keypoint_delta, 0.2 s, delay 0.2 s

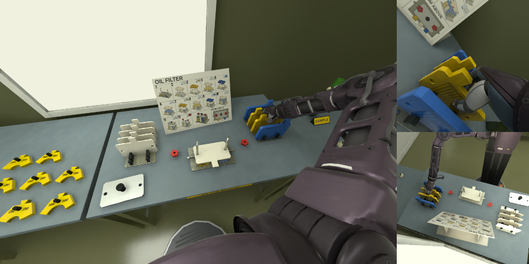R 372 505 507, 23 97 10, -21 -5 98, 27, tips 13 20 104, 18 59 105, 4 59 105, -11 60 102, -23 61 91. Base. Head -20 50. Camera 601, 0 77 64, 100 0 0

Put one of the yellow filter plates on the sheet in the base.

R500500499499499509502500493t500505500i500496500m500495500r500495500l500495500 B500500500
